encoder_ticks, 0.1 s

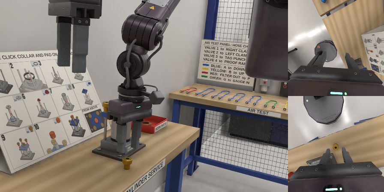R joints 106 -5 -131 97 -47 11 24, 398 33 64, 0 0 -100, 24 97 0, 38. L joints 147 61 -132 127 -83 25 29, 378 277 292, 0 0 -100, 88 -48 0, 62. Torso joints 786. Base. Camera 26 678 358, 45 -87 -21, -88 -48 8
3252,1996,562,3151,1514,2171,2323,38,3716,2742,547,3494,1100,2335,2380,62,786,0,0,2048

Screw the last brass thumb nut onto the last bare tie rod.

3197,1996,557,3117,1506,2140,2297,38,3716,2740,547,3493,1100,2336,2380,62,786,0,0,2048
